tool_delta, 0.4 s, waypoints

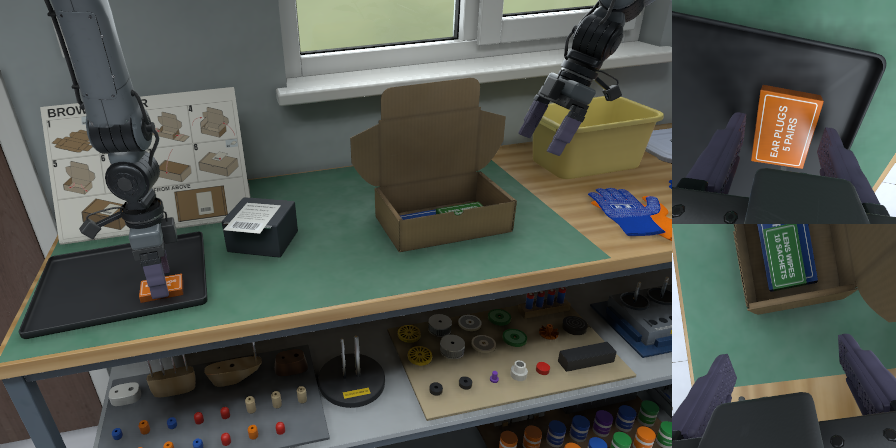R 390 399 1015, -42 90 -10, -23 0 97, 94. L -353 546 796, -1 100 0, 25 0 -97, 67. Base. Camera 1376, -3 49 87, 100 6 0

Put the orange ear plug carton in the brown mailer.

R500500500 L499500511500500500460 B500500500
